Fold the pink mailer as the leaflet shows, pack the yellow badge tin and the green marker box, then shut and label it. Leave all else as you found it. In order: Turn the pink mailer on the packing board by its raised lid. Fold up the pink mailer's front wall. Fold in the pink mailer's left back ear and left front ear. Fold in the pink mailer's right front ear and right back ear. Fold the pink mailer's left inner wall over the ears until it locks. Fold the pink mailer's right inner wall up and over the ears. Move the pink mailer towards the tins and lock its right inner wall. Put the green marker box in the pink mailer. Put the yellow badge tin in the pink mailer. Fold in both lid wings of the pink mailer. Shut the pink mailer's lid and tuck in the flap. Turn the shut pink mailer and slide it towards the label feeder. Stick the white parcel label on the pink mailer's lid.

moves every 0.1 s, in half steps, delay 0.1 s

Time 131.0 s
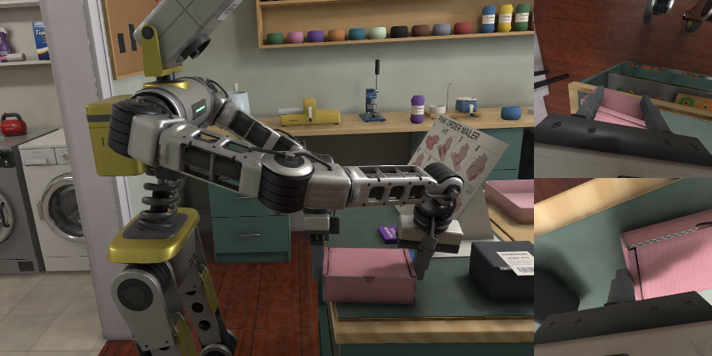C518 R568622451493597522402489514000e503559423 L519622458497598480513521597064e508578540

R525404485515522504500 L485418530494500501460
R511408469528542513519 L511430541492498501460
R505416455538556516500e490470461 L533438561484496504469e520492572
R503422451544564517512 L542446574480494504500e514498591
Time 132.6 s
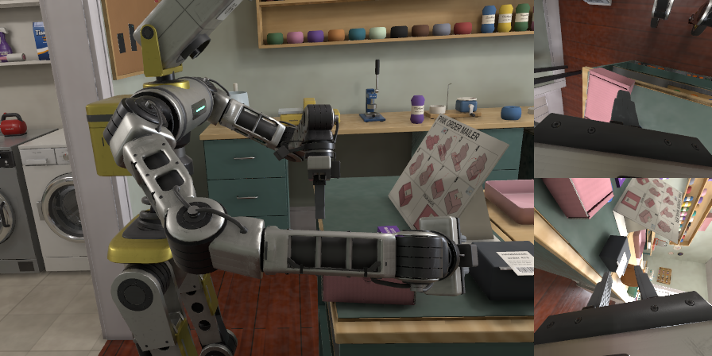C518 R575594417561537570507409542040e470568391 L522598475496594466510534593000e514575558

R501542474525536509500
R502534480519528508500
R501520488511516505500
R502508496504506502500
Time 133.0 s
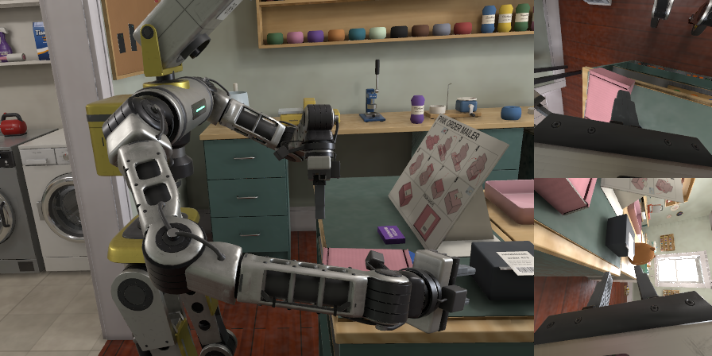C518 R575604410577530557523405519040e463574390 L522598475496594466510534593000e514575558

R500502500500502500500
hold
R500500500
hold
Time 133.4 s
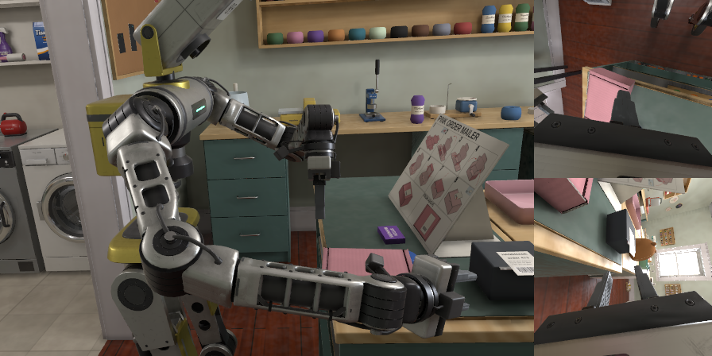C518 R575605410578529555524404517040e462575390 L522598475496594466510534593000e514575558

B501500501
B510500507
B525500517
B538501527
B544501531
